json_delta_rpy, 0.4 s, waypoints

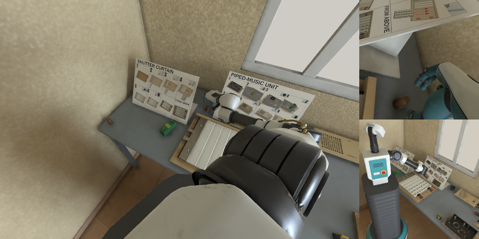R 372 -596 868, 18 -25 -95, 97 -14 22, 46, tips 15 16 125, 24 78 126, 6 78 125, -10 40 66, -21 39 60. Base. Head -42 54. Camera 43 -55 1542, 44 -39 -81, -67 -74 0

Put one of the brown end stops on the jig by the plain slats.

{"arm": {"position": {"x": 18.9, "y": -15.5, "z": -42.0}, "rotation": {"roll": 7.6, "pitch": 27.0, "yaw": -1.0}, "grip": 0.42, "thumb": {"thumb_x": 0.1, "thumb_y": 1.3, "thumb_z": -0.5}, "index": {"index_x": 0.0, "index_y": -2.3, "index_z": 0.0}, "middle": {"middle_x": 0.0, "middle_y": -2.7, "middle_z": -0.5}, "ring": {"ring_x": -0.2, "ring_y": 0.0, "ring_z": 0.6}, "little": {"little_x": 0.3, "little_y": -0.2, "little_z": 0.2}}, "base": {"forward": 0.1, "left": 0.1, "turn_left": 0.0}}
